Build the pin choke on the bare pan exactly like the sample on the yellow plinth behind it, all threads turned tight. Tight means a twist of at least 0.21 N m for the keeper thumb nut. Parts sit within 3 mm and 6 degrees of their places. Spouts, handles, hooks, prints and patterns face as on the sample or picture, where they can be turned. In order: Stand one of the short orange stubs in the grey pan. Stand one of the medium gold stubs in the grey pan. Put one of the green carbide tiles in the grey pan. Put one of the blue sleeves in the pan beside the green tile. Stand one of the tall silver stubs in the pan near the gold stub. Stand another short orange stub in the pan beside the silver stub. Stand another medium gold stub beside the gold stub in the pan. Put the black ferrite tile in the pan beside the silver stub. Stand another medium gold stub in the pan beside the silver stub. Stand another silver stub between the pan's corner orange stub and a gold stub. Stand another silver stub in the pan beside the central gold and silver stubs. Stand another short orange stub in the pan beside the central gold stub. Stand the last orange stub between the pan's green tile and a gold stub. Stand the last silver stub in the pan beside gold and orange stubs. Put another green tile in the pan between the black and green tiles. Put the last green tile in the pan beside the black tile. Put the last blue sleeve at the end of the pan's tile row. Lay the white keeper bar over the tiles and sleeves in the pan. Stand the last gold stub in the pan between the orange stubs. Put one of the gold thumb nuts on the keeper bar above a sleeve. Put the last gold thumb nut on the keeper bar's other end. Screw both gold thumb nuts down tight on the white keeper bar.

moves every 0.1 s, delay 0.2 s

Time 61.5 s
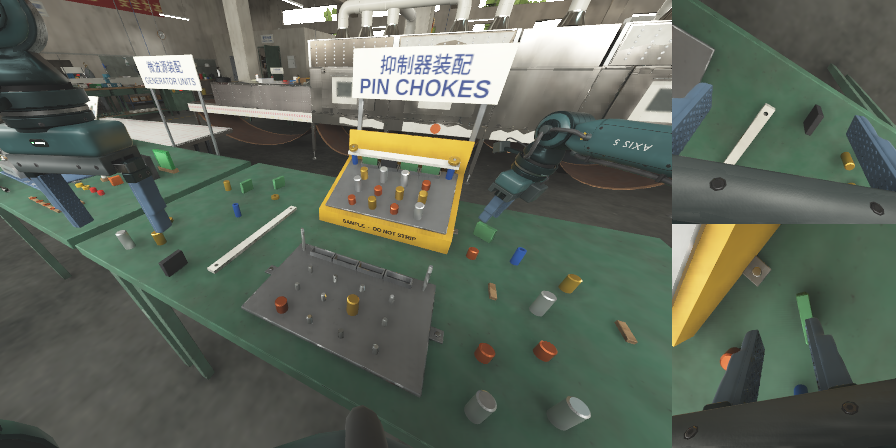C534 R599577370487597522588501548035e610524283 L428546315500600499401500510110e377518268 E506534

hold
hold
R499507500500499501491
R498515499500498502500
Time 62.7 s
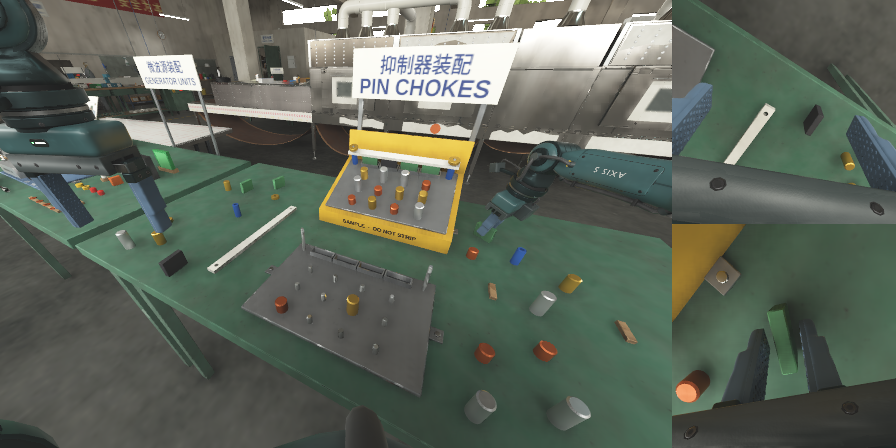C534 R601589371486596522587501549026e611530284 L428546315500600499401500510110e377518268 E506534

hold
hold
hold
hold
hold
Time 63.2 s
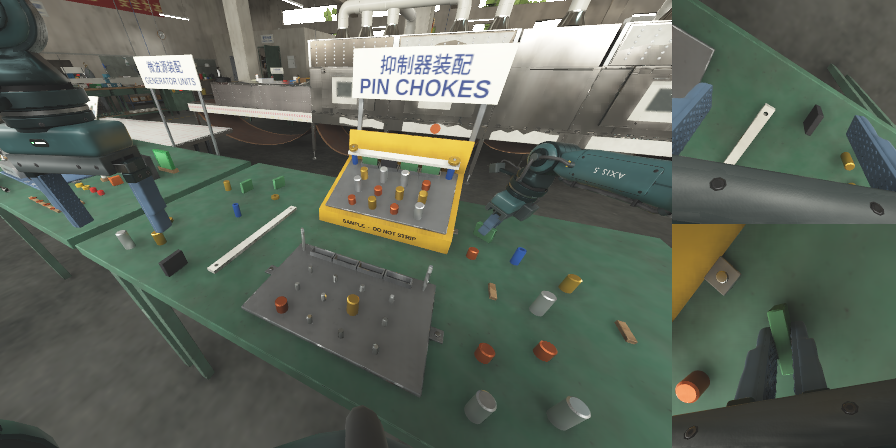C534 R601589371486596522587501549012e611530284 L428546315500600499401500510110e377518268 E506534

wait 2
R499488500500499500500
R498474499500498500500
R492460496500495500500
R484455491500493500500
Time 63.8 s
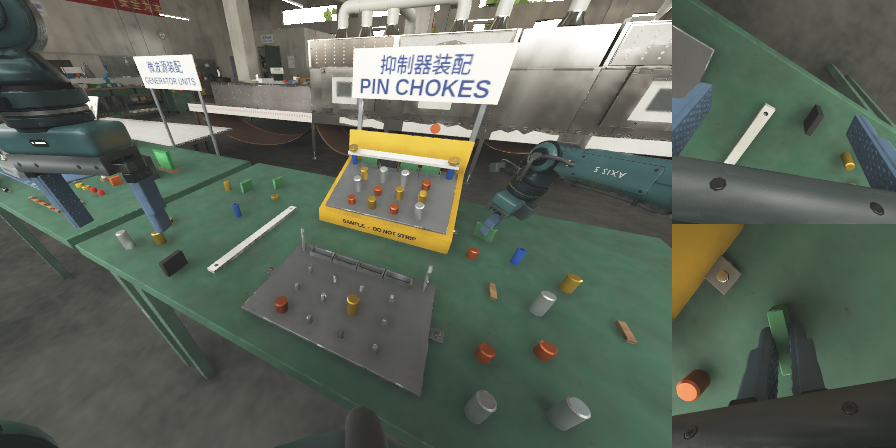C534 R600585371486596522586501550011e611527284 L428546315500600499401500510110e377518268 E506534

R471462483500491500500e503477488
R461476476500489500500
R455490473500488500500
R453500472500488500500
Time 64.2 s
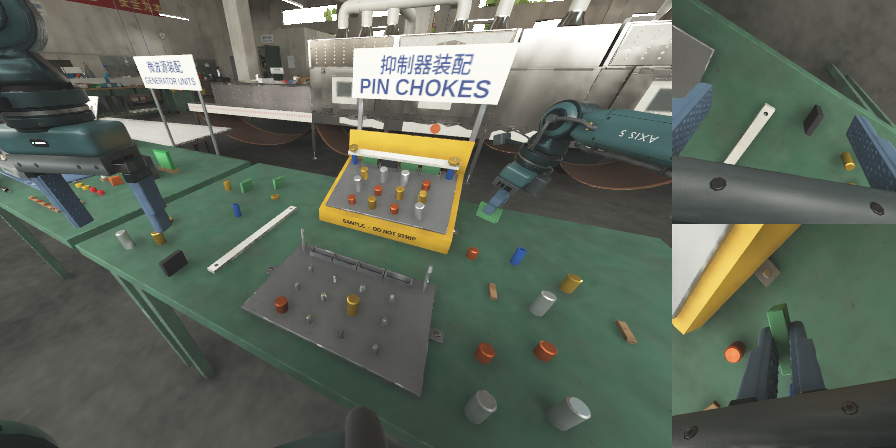C534 R591569366484596521580500560011e612519279 L428546315500600499401500510110e377518268 E506534

R452505472500488501500
R451507471499488501500
R452507471499488500500e497494500
R452506472500487500500e495493502
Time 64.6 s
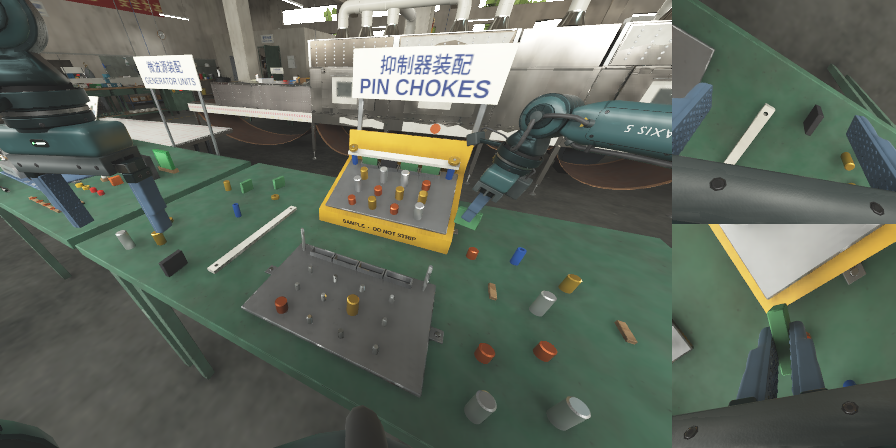C534 R570569353480596518568500574011e614517276 L428546315500600499401500510110e377518268 E506534

R452506471500488501500e493494504
R453508472500489501500
R456513473500490500500
R461518476500491500500
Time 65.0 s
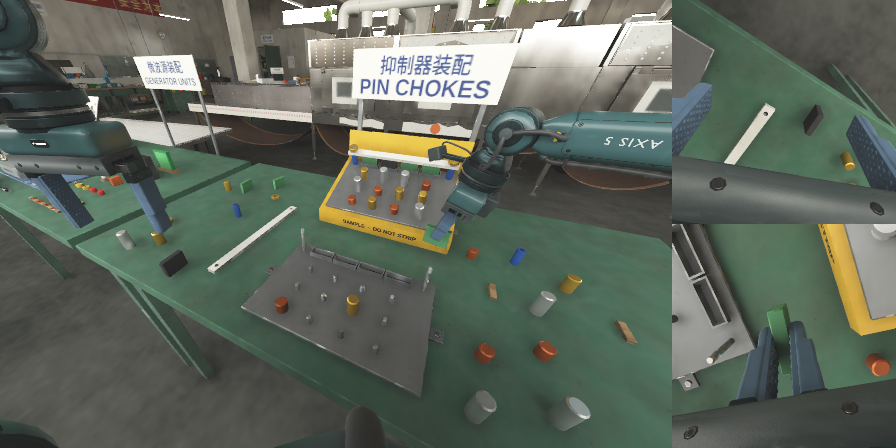C534 R549572340478596514553500585011e611514278 L428546315500600499401500510110e377518268 E506534

R474521484
R488520493499498501500
R496512498
R499504499500499500500
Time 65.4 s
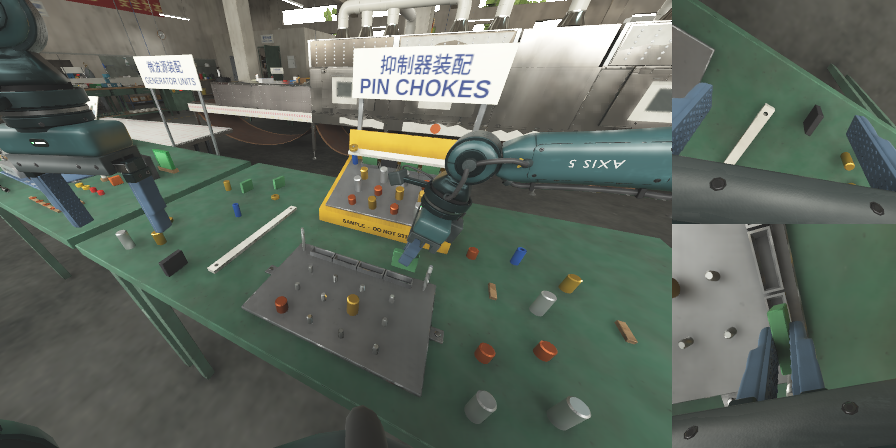C534 R535580332477597512544500590011e608515282 L428546315500600499401500510110e378518268 E506534

hold
hold
R501500500
R501502501
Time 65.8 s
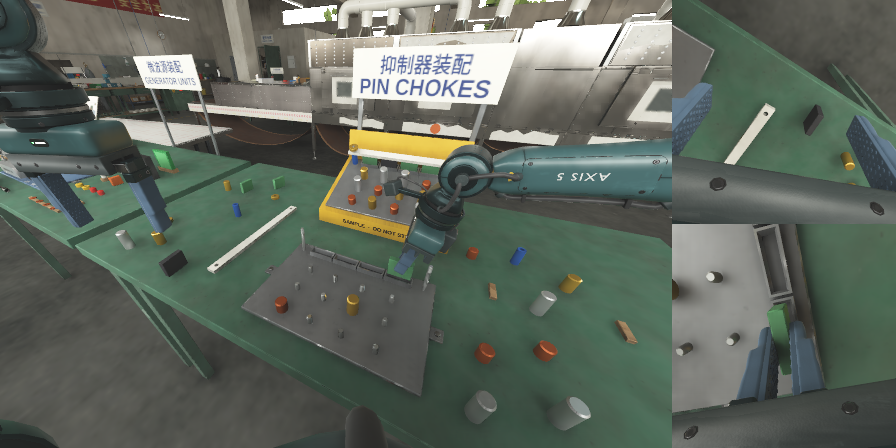C534 R534582332476597511543500590011e607516283 L428546315500600499401500510110e377518268 E506534

R501504501
R501505501
R501505500
R500505500
R500506500
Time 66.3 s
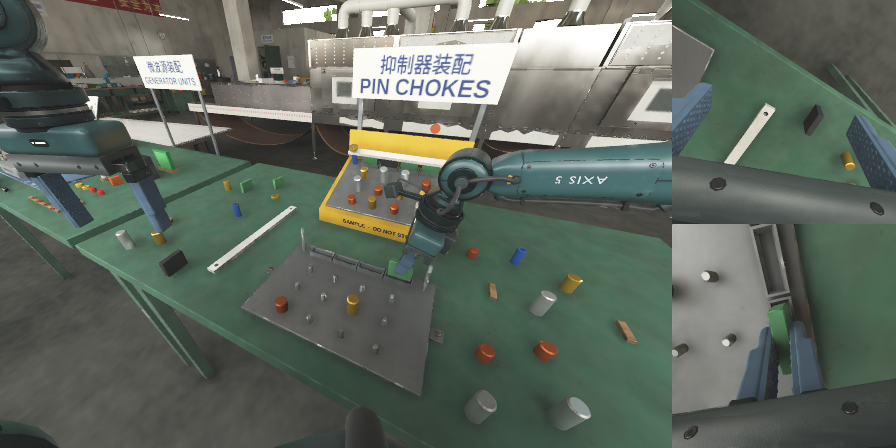C534 R534583332476596511543500590011e608517283 L428546315500600499401500510110e377518268 E506534

R500506500
R500505500
R500504500
hold
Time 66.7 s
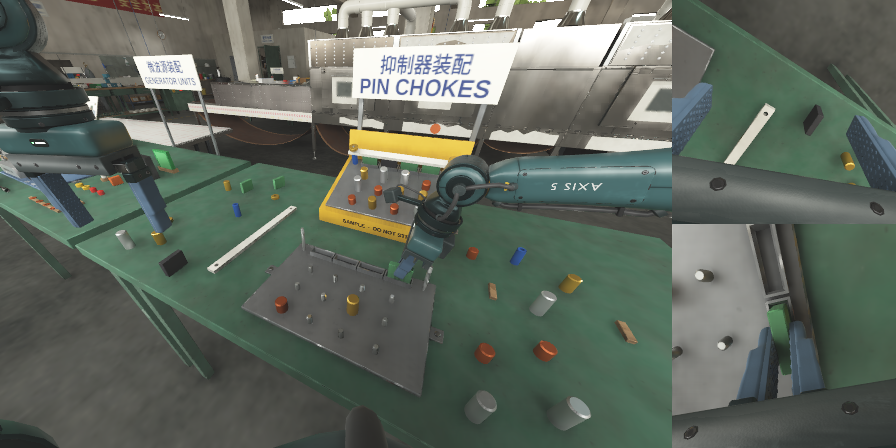C534 R534586332476597511543500590011e608518283 L428546315500600499401500510110e377518268 E506534

hold
R500500500500500500511
hold
hold
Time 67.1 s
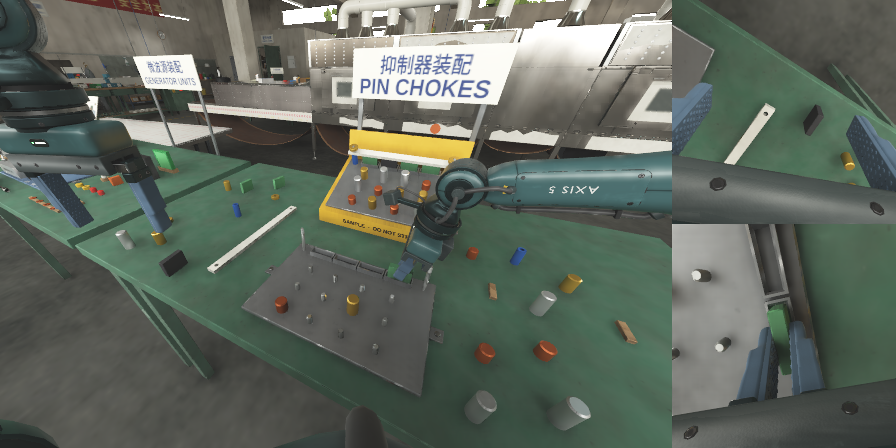C534 R534587332476596511543500590012e608518283 L428546315500600499401500510110e377518268 E506534

hold
R500498500
R500488500e499492497
R502476501500501500500
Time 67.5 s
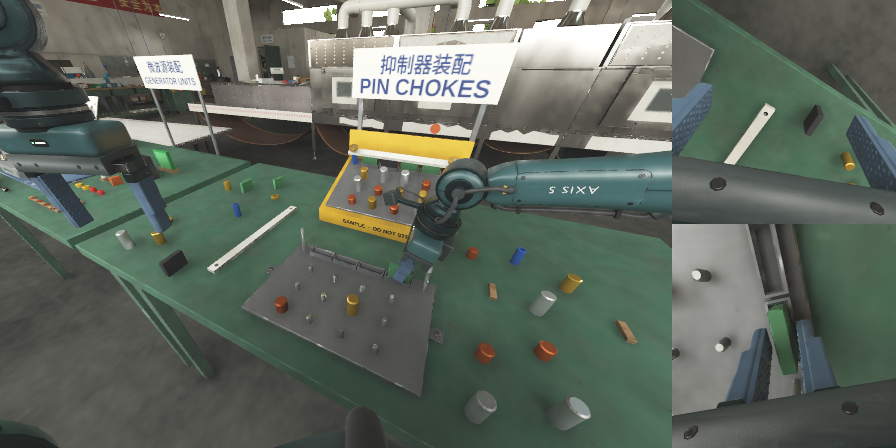C534 R534586332476597511543500590022e608518283 L428546315500600499401500510110e377518268 E506534

R509467502500503500500
R519465504499505499500
R533473507499507499500
R544485510499509499518
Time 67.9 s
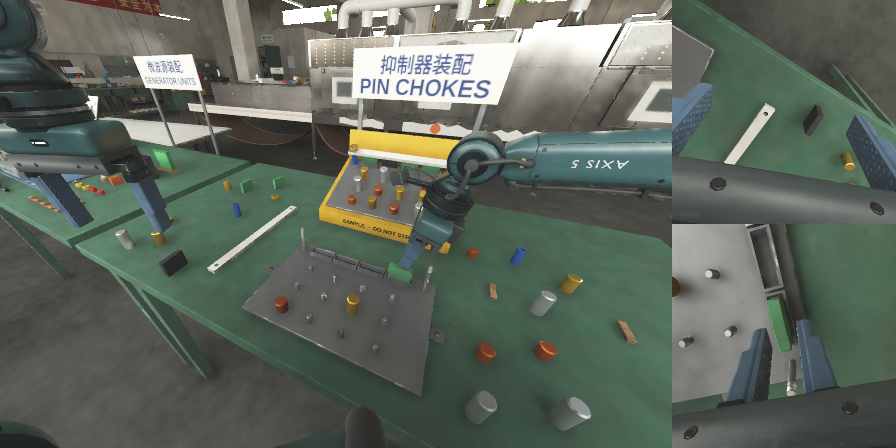C534 R541572333478597512548500588022e610513279 L428546315500600499401500510110e377518268 E506534

R549496511499510498500e517503482
R551502511499511498500e516504483
R550503511499511498500e514506486
R550504511499512498500e512507488
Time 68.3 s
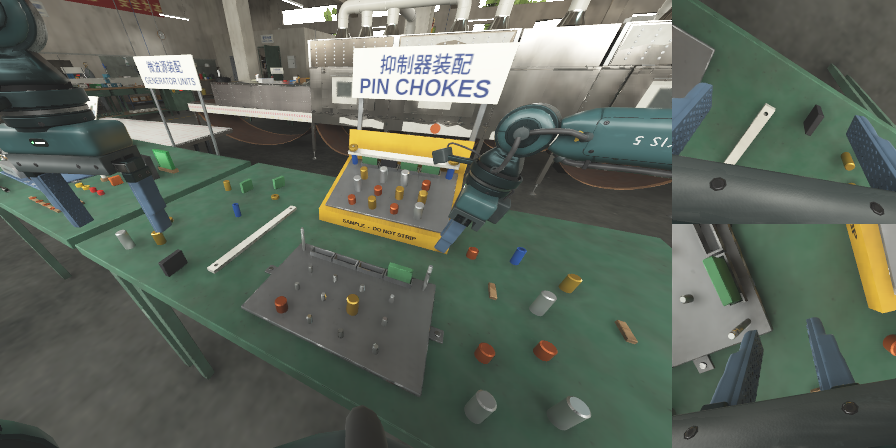C534 R562570338481597514561500579040e617514271 L428546315500600499401500510110e378518268 E506534

R551505511499512498500e511508489
R551505510498511498500e509507491
R550505510498511498500e507506492
R549506510499510498500
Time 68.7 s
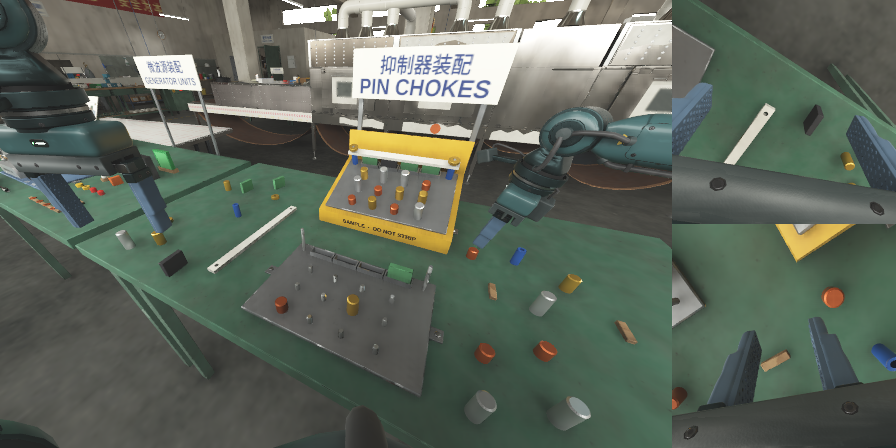C534 R582572342486598514573501569040e622518266 L428546315500600499401500510110e377518268 E506534

R548507510499509498500
R543510509499508499500
R529513506
R515513503500501499500
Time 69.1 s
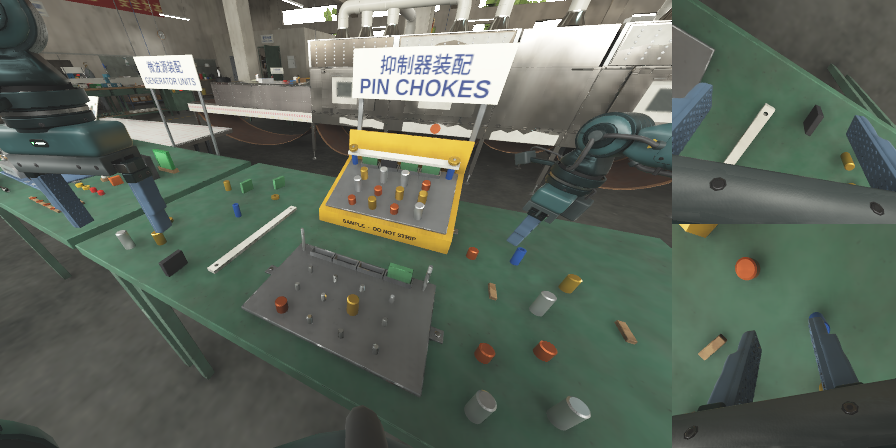C534 R603575346489598514582501558040e624521265 L428546315500600499401500510110e377518268 E506534

R506508501
R502502501
hold
hold
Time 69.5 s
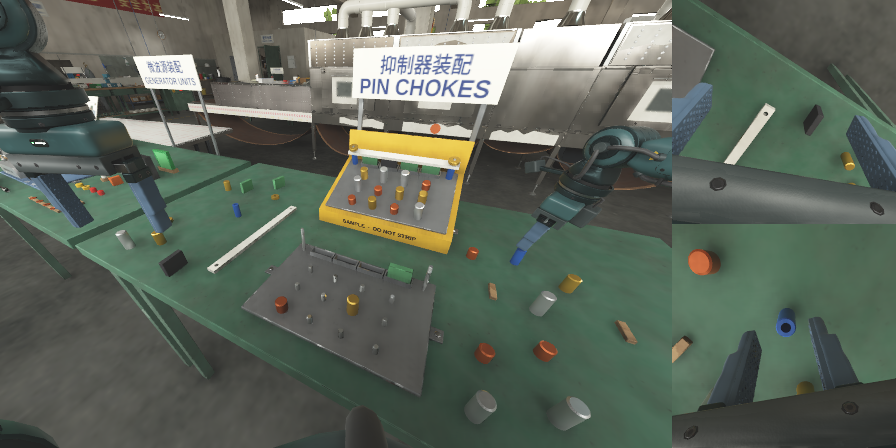C534 R607579347490599514582500557040e625523265 L428546315500600499401500510110e377518268 E506534

hold
R499501500500500500492
R499507500
R499514500500501501500
R500518500
R500518500
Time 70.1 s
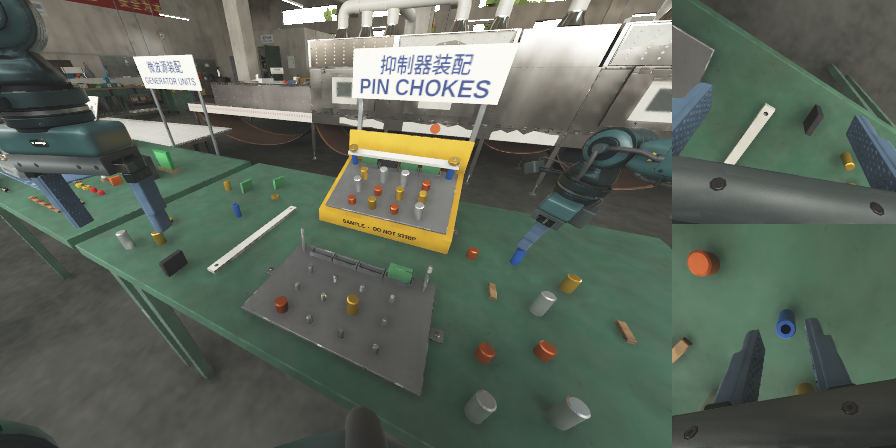C534 R607581347490598514582500557032e625524265 L428546315500600499401500510110e377518268 E506534

R500514500
R500510500
R500505500
hold
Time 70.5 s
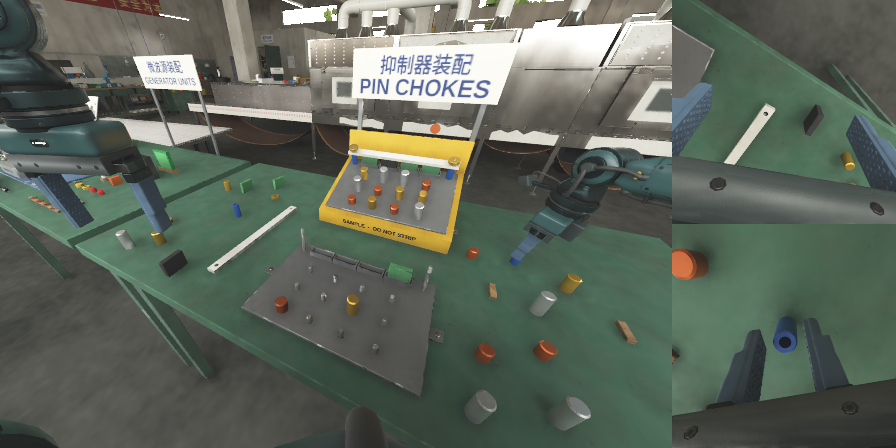C534 R607588347489598514583501556032e625527266 L428546315500600499401500510110e377518268 E506534

hold
R500500500500499500468
hold
hold
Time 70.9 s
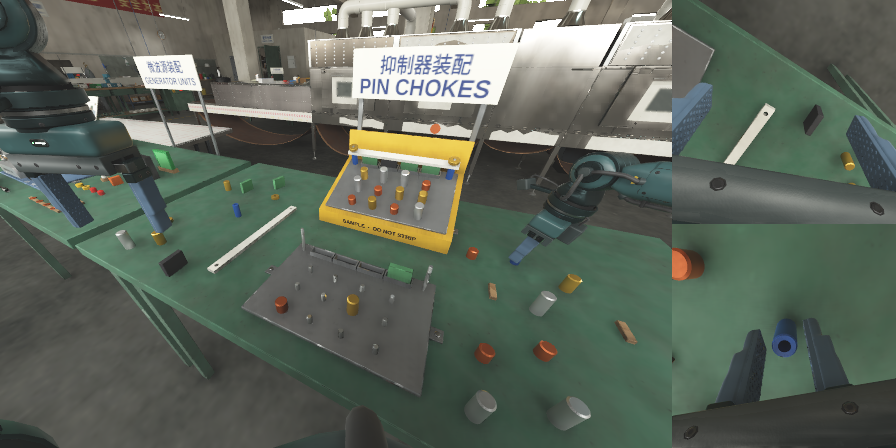C534 R607588347489598514582501557027e625527266 L428546315500600499401500510110e377518268 E506534

hold
hold
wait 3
R495490498e499492498
R487479495
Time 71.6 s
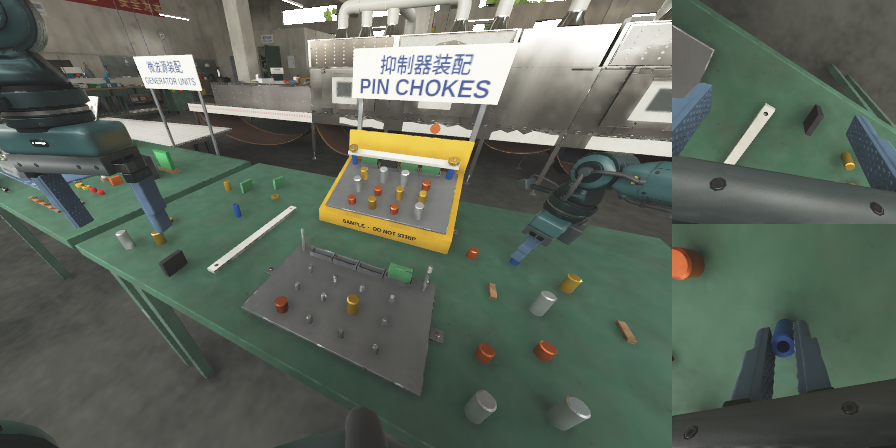C534 R607588347489598514582501557017e625527266 L428546315500600499401500510110e377518268 E506534

R473475491
R460478487
R452481484
R451483483
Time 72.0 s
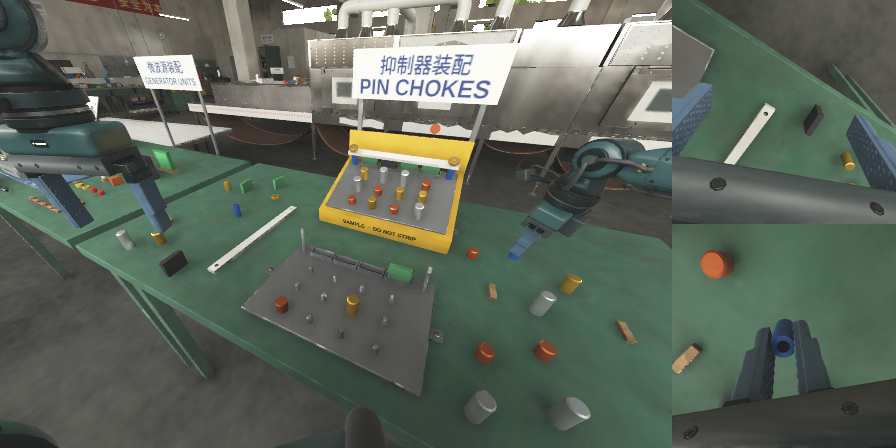C534 R598580344490598514582500557017e625522264 L428546315500600499401500510110e377518268 E506534

R450484482e492484503
R449485482e489482506
R450485483500501501500e487484508
R450485483e485484510
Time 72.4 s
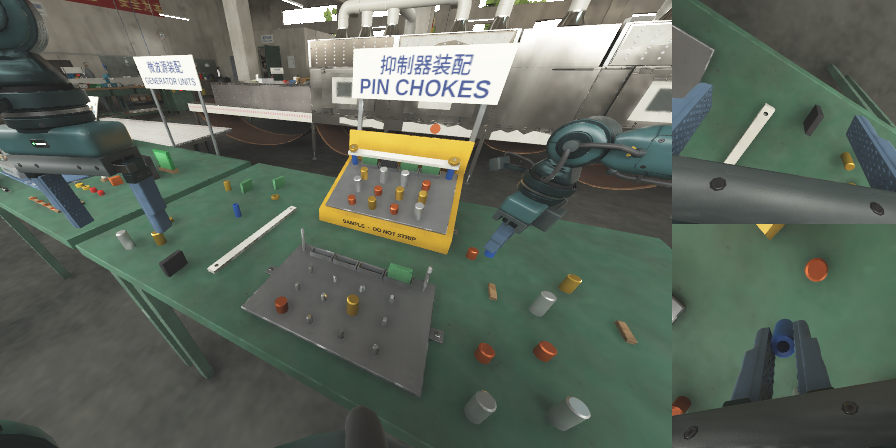C534 R576573336490598514582500557017e621515266 L428546315500600499401500510110e377518268 E506534

R450487483e483484512
R454490484e481484513
R466499488
R479507493
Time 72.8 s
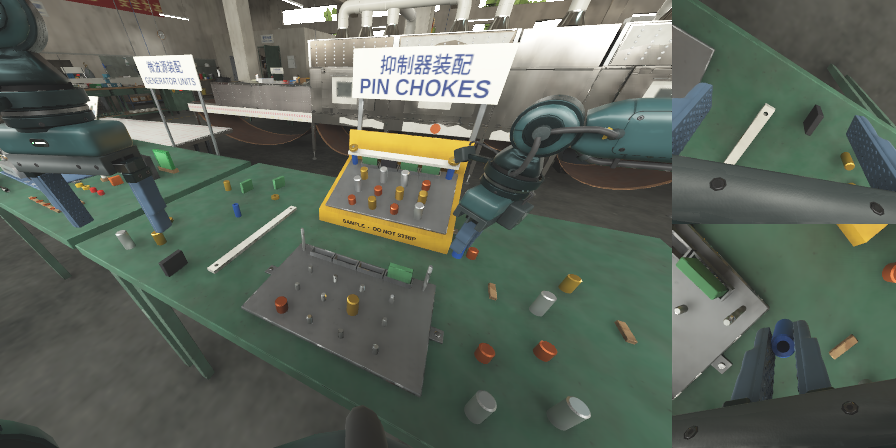C534 R554567329490598515583500556017e614508271 L428546315500600499401500510110e377518268 E506534

R491507497
hold
R500500500
hold
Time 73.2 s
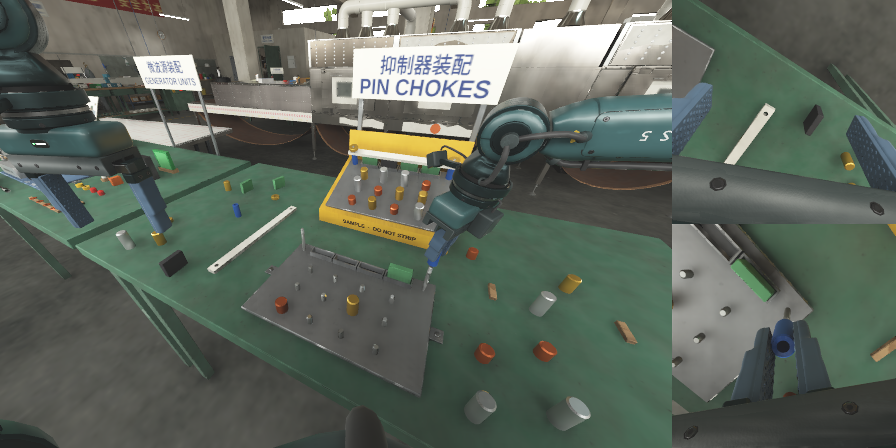C534 R546568326489598514583501556017e611507273 L428546315500600499401500510110e377518268 E506534

hold
R501502501
R501504501
R501505500
R500506500
R500506500
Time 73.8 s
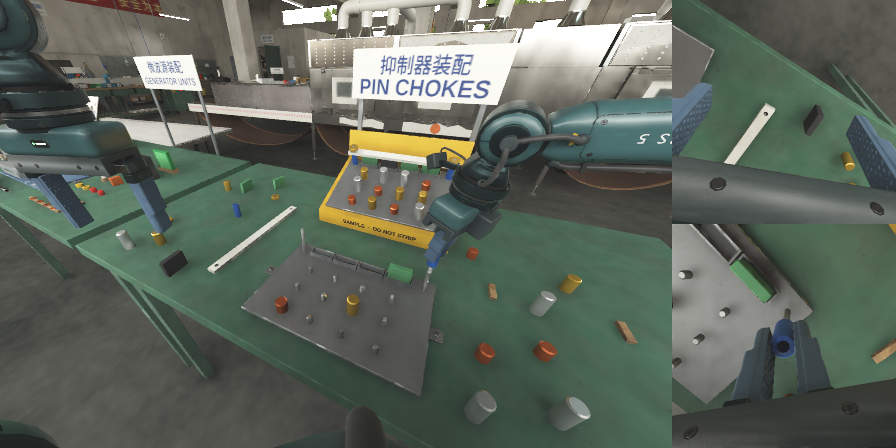C534 R546570326489598514583501556017e612508273 L428546315500600499401500510110e377518268 E506534

R500505500
R500505500
R500506500
R500506500
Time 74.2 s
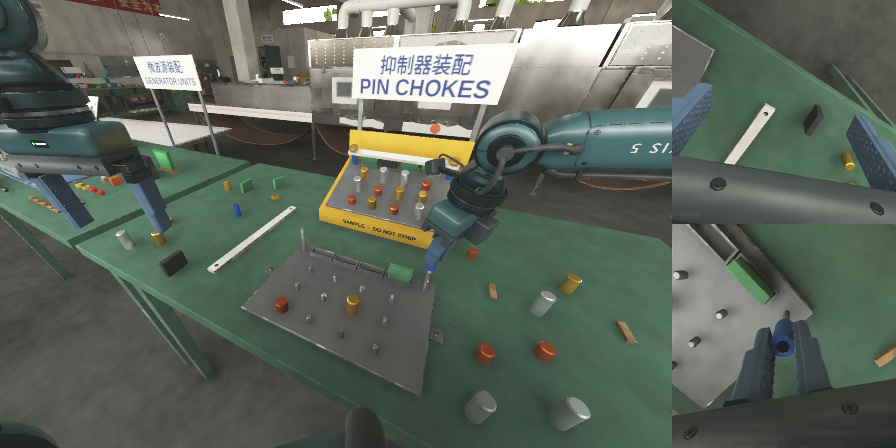C534 R546572326489598514583501556017e612508274 L428546315500600499401500510110e377518268 E506534

R500506499
R500506499
R500505500
R500505500
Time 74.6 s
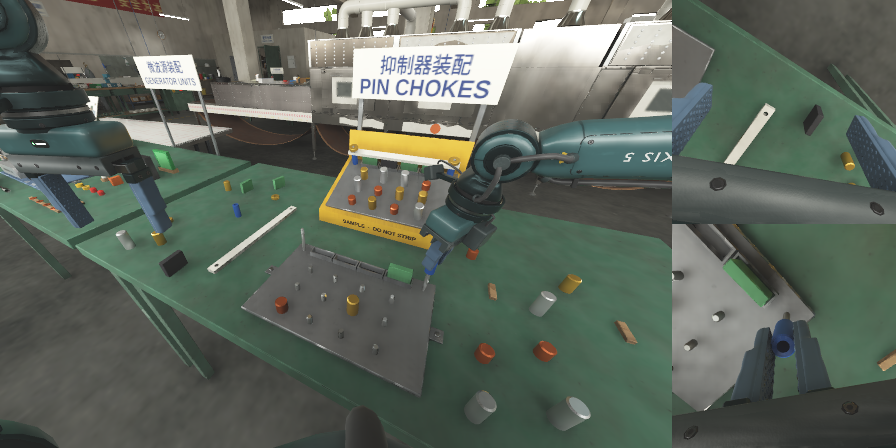C534 R546575326489598514583501556017e612509274 L428546315500600499401500510110e377518268 E506534

R500505500
R500506500
R500506500
R500506500
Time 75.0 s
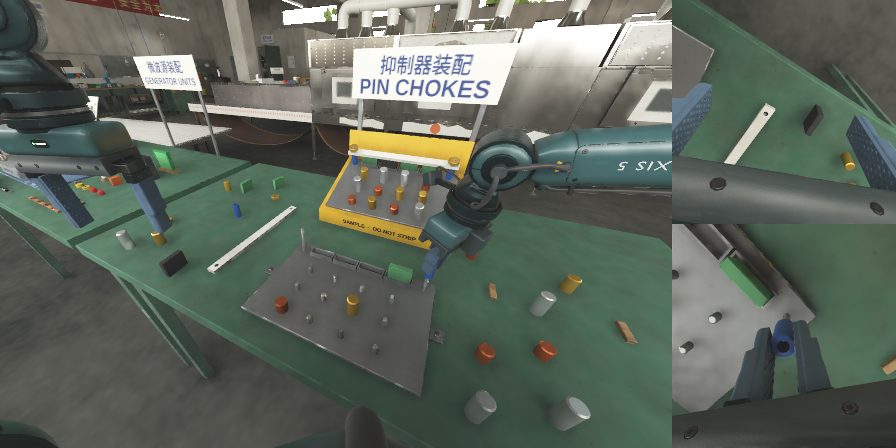C534 R546577326489598514583501556017e612510275 L428546315500600499401500510110e377518268 E506534

R500506500
R500506500
R500505500
R500505500
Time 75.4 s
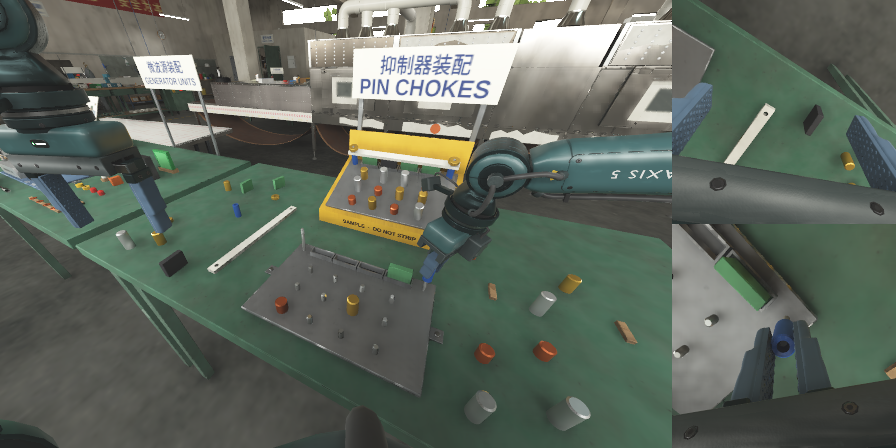C534 R546580326489598514583501556017e612511275 L428546315500600499401500510110e377518268 E506534

R500505500
R500506500
R500506500
R500506500
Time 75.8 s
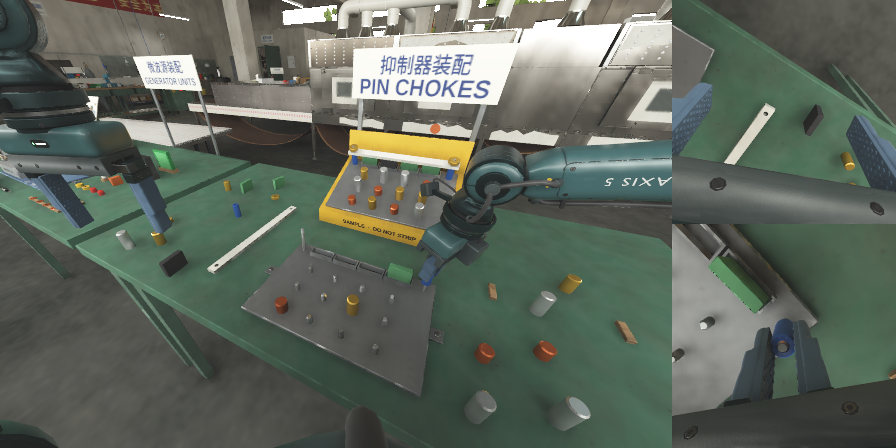C534 R546582326489598515583501556017e612512276 L428546315500600499401500510110e377518268 E506534

R500505500e498499501
R500505500e498498500
R500505500
R500506500
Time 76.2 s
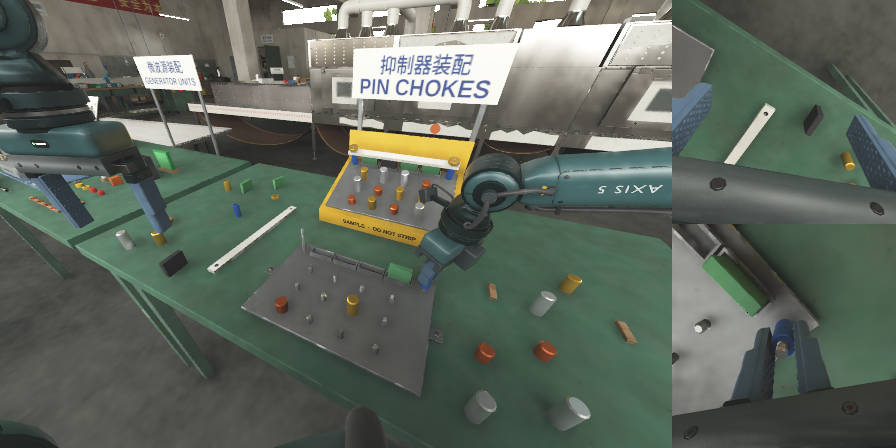C534 R546584326489598514583501556017e612512276 L428546315500600499401500510110e377518268 E506534

R500505500
R500503500
hold
hold
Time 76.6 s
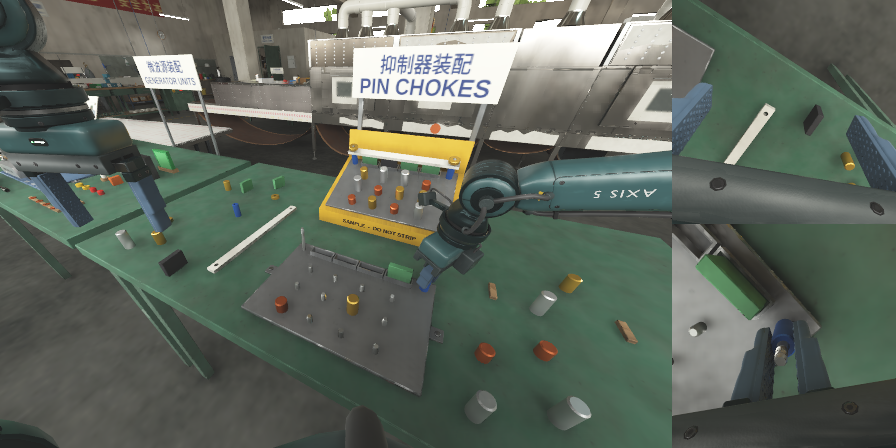C534 R546586326489598515583501556017e612513277 L428546315500600499401500510110e378518268 E506534

R500501500500500500511
hold
hold
hold
R500494500
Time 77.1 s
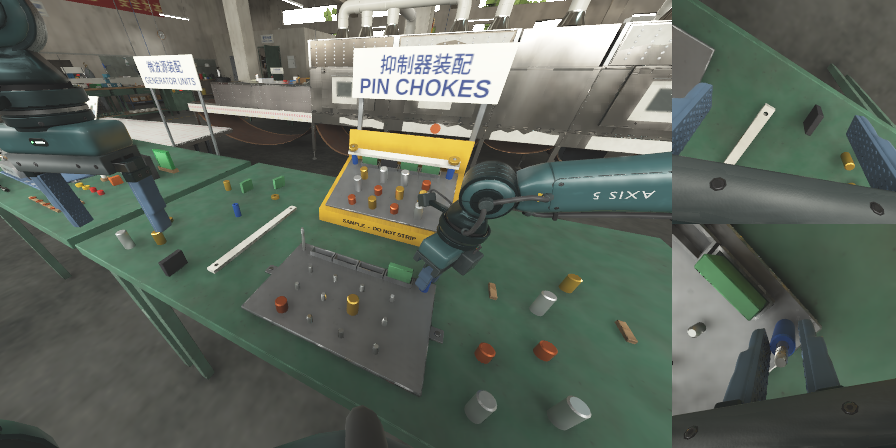C534 R546587326489598515583500556028e612513277 L428546315500600499401500510110e377518268 E506534

R500484500
R501472500500501500500
R503461500500503500500
R510457498500506500500
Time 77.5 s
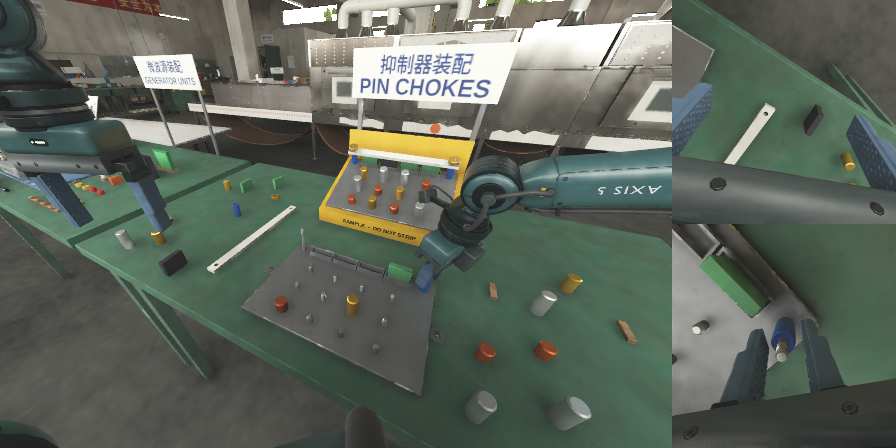C534 R546582326489598515583501556028e612511275 L428546315500600499401500510110e377518268 E506534

R520459496500510500500
R532471493499512499500e515493474
R542488491499513499500e520502472
R546501490500513500516e525512470
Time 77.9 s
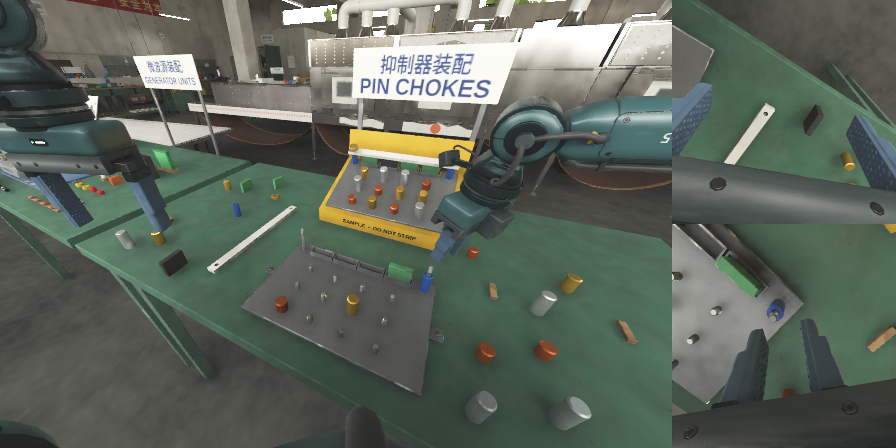C534 R553564325491598516589501546028e616506266 L428546315500600499401500510110e378518268 E506534

R548510489500513500500
R547514489500513499500
R546515489499513499500
R545516489499512499500
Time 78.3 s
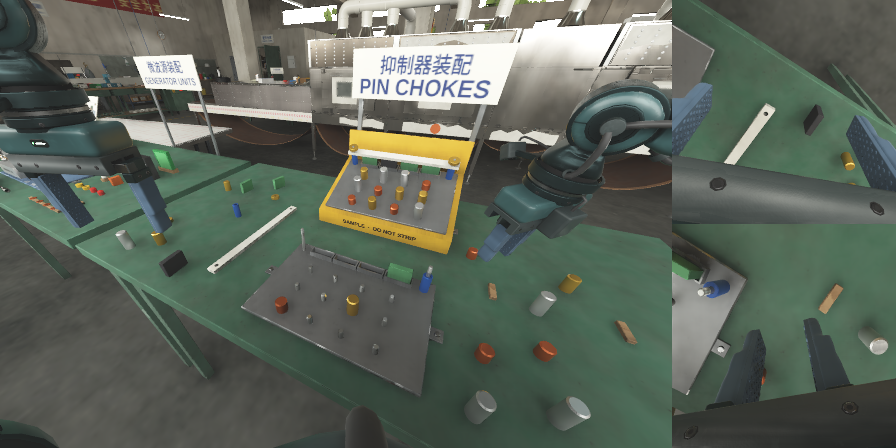C534 R573566320494598517596501527042e627514253 L428546315500600499401500510110e377518268 E506534

R541518490500510500500e516531475
R533518492500507500500e511525480
R521518495500504499500e506516488
R509513498
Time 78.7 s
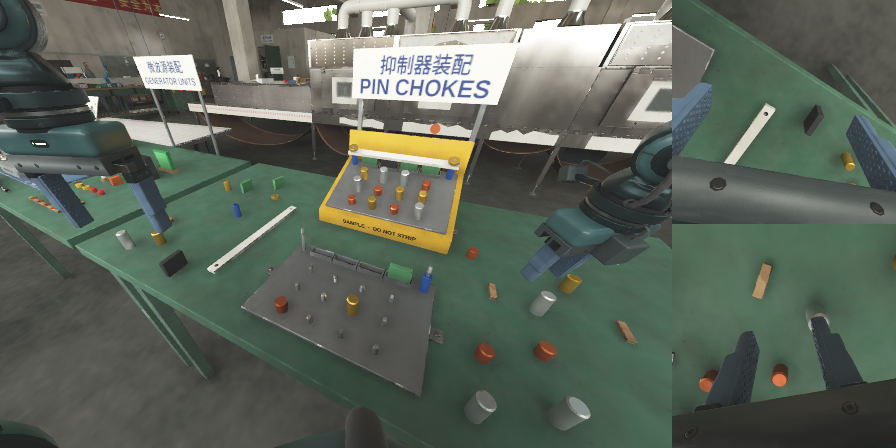C534 R592573316497598517599501511044e634526242 L428546315500600499401500510110e377518268 E506534

hold
R500501500
hold
hold
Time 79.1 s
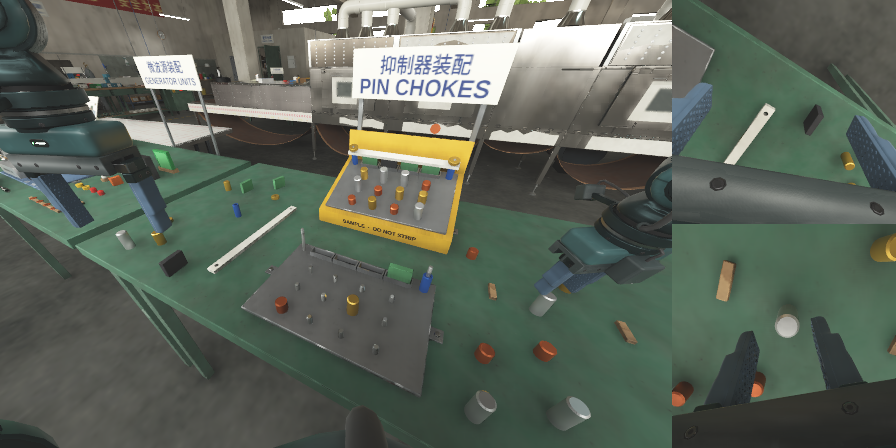C534 R596577315499598517600500509044e635529240 L428546315500600499401500510110e377518268 E506534

R501507501500501500492
R502515502500501501500
R502519501
R501519500
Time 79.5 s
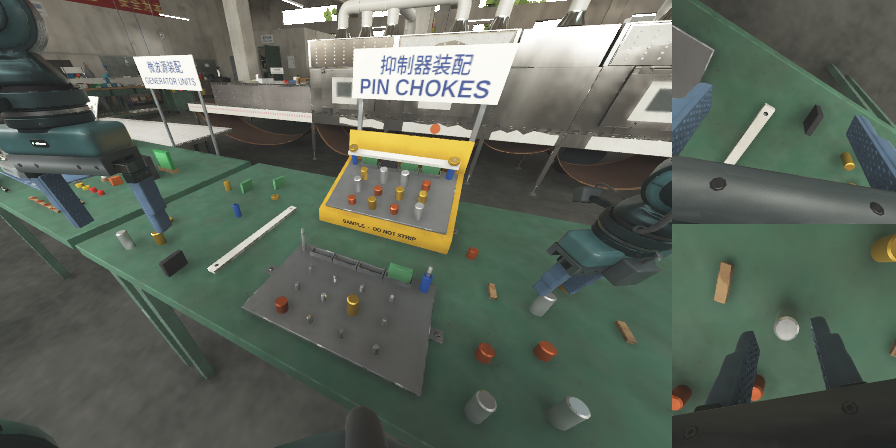C534 R597582315498598517600501508036e635529240 L428546315500600499401500510110e377518268 E506534

R500515500
R499511499
hold
R500501500
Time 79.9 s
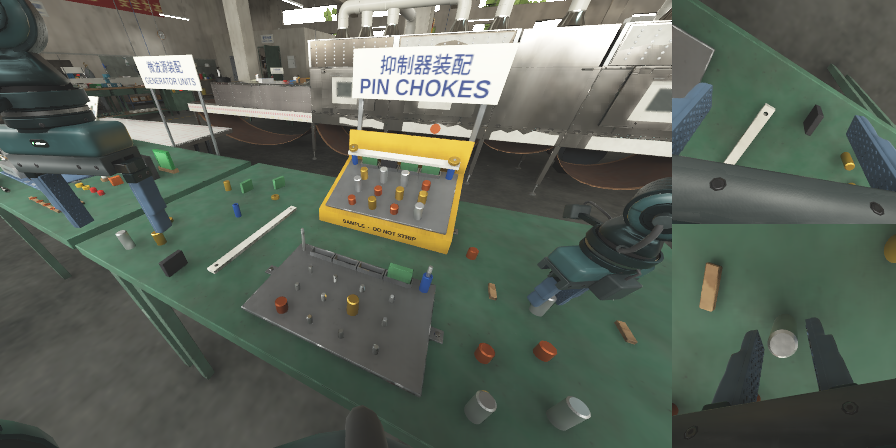C534 R597588315498598517600501508036e635531240 L428546315500600499401500510110e377518268 E506534

hold
R500500500500500500464
R500500500
hold
hold
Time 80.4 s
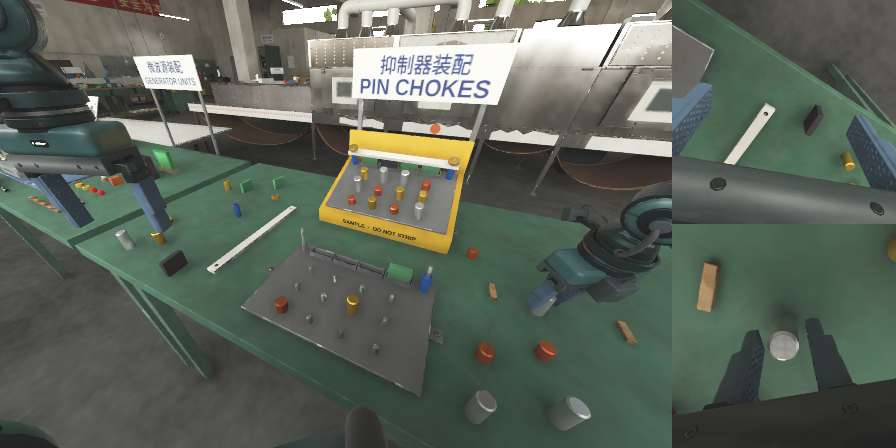C534 R597588315498598517600501508026e635531240 L428546315500600499401500510110e377518268 E506534

hold
hold
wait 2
R495491500
R486482498500499500500
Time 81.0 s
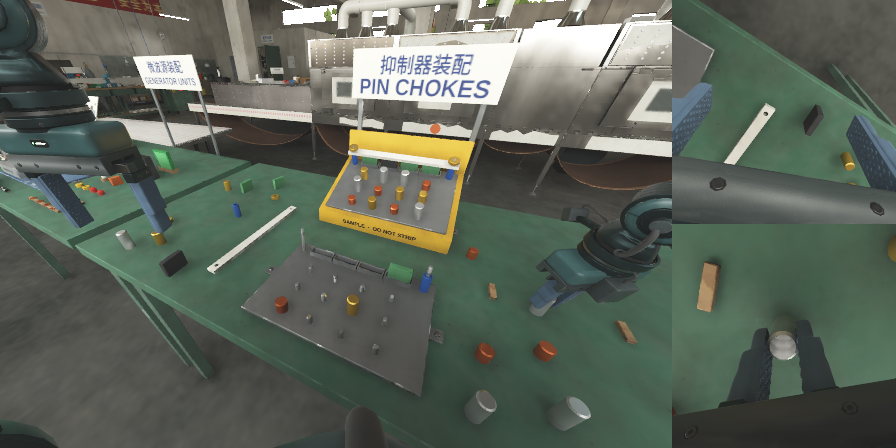C534 R597588315498598517600501508021e635531240 L428546315500600499401500510110e377518268 E506534

R471482496500498500500
R457487494500497500500
R449492493500497500500
R447495494500496500500
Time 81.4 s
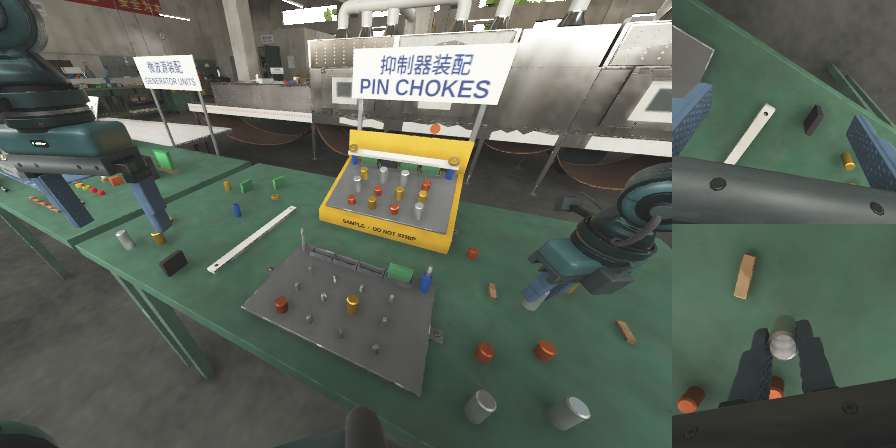C534 R585581314498598517599500510021e633527246 L428546315500600499401500510110e377518268 E506534

R447496496500495500500
R447497498500495501500
R447497503500496501500e471478538
R447497506500496501500e465478539
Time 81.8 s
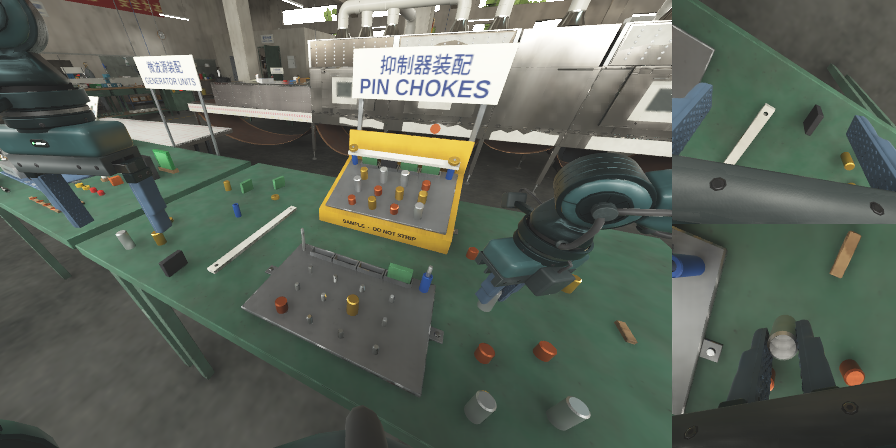C534 R561579312497598517599500517021e625518261 L428546315500600499401500510110e377518268 E506534

R447496511500495500500e461481539
R449496513500495500500e459486537
R450497517500495501500e457491534
R451497520500496501500
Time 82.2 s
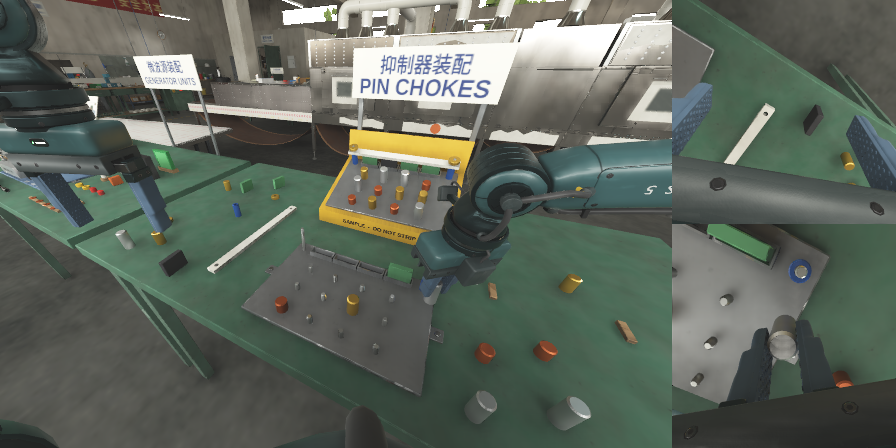C534 R538577316496599517597500524021e608509278 L428546315500600499401500510110e377518268 E506534

R452497522501496500500
R452497523501496500500
R454499522501496500500
R458502521501496501500
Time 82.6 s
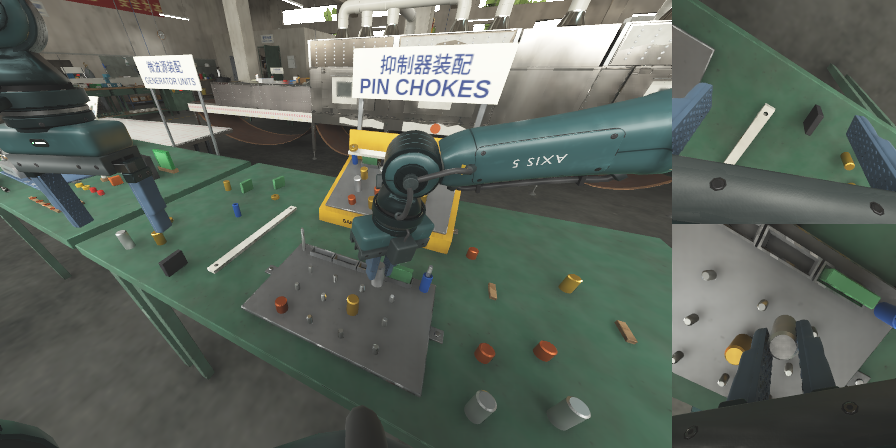C534 R516576325495599516595500530021e588508291 L428546315500600499401500510110e378518268 E506534

R470508516
R483511510
R493508505
hold
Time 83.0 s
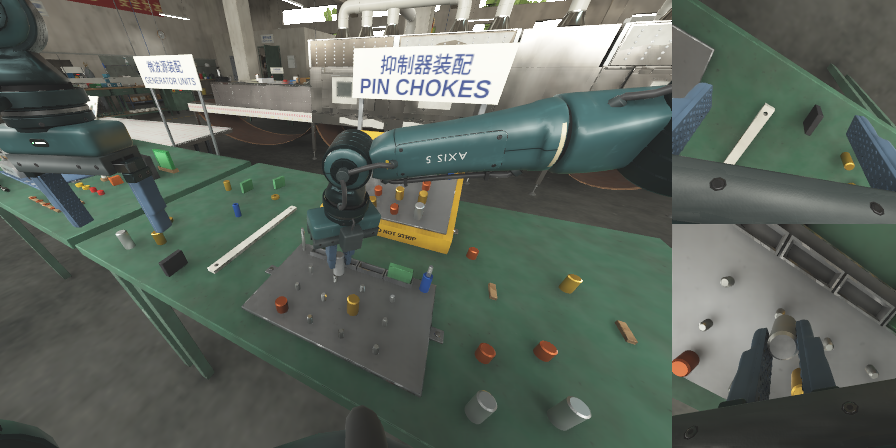C534 R501580332494598516594501533021e574511297 L428546315500600499401500510110e377518268 E506534

R501500500
hold
hold
hold
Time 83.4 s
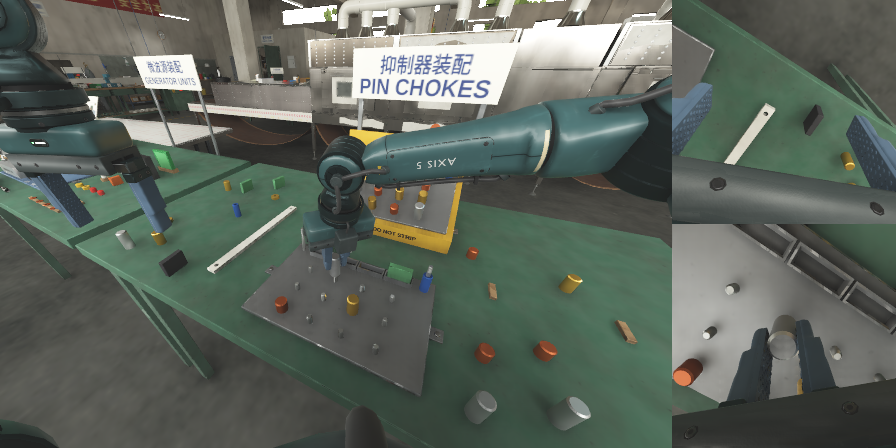C534 R501580332493598516594501533021e574512297 L428546315500600499401500510110e377518268 E506534

R500501500
R501502500
R501504500
R500505500
R500506500
R500506500e498499500
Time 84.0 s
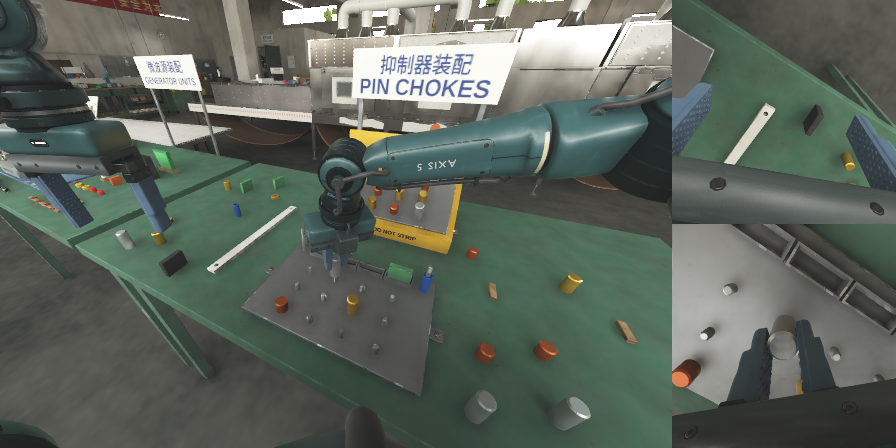C534 R501581332493598516594501533021e574512298 L428546315500600499401500510110e377518268 E506534

R500505500
R500505500
R500506500
R500505500
